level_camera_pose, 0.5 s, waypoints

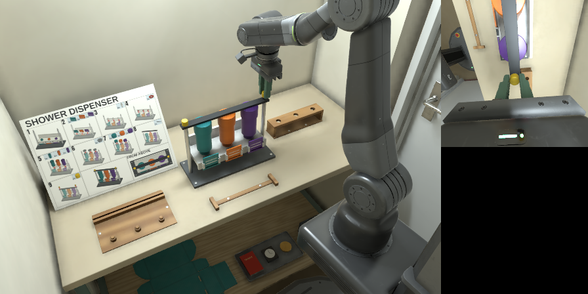R 123 659 989, 0 100 0, -45 0 89, 19. Base. Camera 907, -2 67 74, 100 3 0
R531665497500600500455500589019 B500500500

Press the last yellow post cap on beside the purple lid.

R531668498500600500455500589000
